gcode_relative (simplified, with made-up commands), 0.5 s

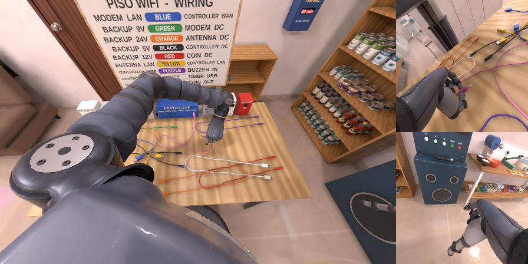R 451 -421 162, 34 3 -94, 10 -100 0, 72, tips 15 -12 123, 15 106 124, 6 43 74, -10 40 66, -21 39 60. L 443 203 41, -6 18 -98, 94 34 1, 0, tips 16 -35 106, 18 -56 109, 7 -45 62, -10 -43 56, -22 -42 51. Base. Head 33 54. Camera 111 40 621, 49 32 -81, 55 -83 0

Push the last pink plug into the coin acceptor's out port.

T1 G91 G1 X0.0 Y0.0 Z0.0 A0.0 B0.0 C0.0 S71.6
T2 G91 G1 X-5.1 Y-0.5 Z-39.0 A-0.5 B0.1 C3.4 S0.0
T2 M100 (thumb) -1.2 0.0 -0.5
